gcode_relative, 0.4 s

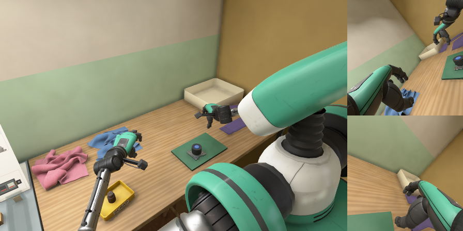R 550 -188 936, 35 -14 -93, 82 -43 38, 66, tips 15 6 124, 24 87 126, 6 87 125, -10 40 66, -21 39 60. L 532 201 963, 43 -38 -81, -60 55 -58, 46, tips 15 -16 124, 24 -77 125, 6 -77 125, -10 -40 66, -22 -39 59. Base. Camera -84 403 1530, 71 -44 -55, -54 -84 -2

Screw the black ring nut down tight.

T1 G91 G1 X26.2 Y-49.5 Z17.0 A-5.6 B-8.2 C10.0 S66.0
T2 G91 G1 X0.0 Y0.0 Z0.0 A0.0 B0.0 C0.0 S46.5
